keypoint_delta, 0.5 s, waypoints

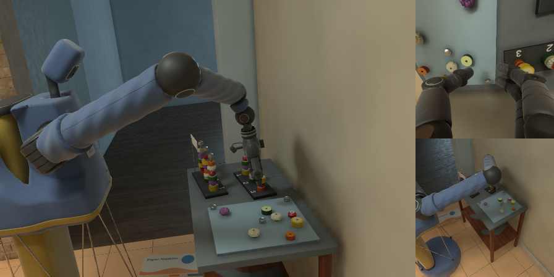R 149 594 1278, 14 99 -1, 2 1 100, 47, tips 0 -36 177, 15 34 178, -15 34 178. Base. Camera 736, -3 31 95, 100 9 0

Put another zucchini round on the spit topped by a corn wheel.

R518558432495501499506501498i500500500m500499500 B500500500
